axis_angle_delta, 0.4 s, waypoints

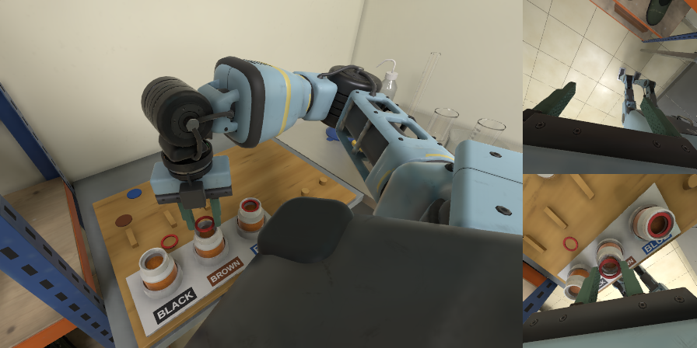R 381 -246 115, -1 0 -100, -73 -69 1, 35. L 261 345 294, 0 0 -100, 0 -100 0, 110. Base. Head -56 40. Camera 141 -71 454, 43 -64 -64, -83 -55 0

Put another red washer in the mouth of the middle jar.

right position: 0.0 0.0 -1.3; rotation: 0.11 -0.99 0.09 0.1; gripper: 5.0
left position: 0.0 0.0 0.0
base: 0.0 0.0 0.0
